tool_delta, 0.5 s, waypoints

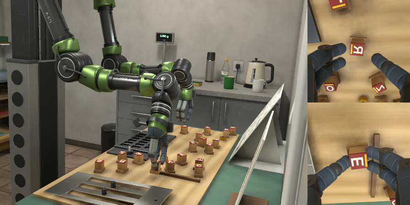R 28 377 967, 1 100 3, 32 -3 95, 19, tips 0 -18 145, 12 18 147, -12 18 147. L 162 358 1475, -2 100 -3, 56 4 83, 36, tips 0 27 146, 12 -26 147, -12 -26 147. Base. Camera 442, 1 19 98, 100 -5 0

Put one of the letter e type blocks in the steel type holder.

R541567462500501462485t500512495i500490496m500489496 L500500500500500500500t500500500i500500500m500500500 B500500500
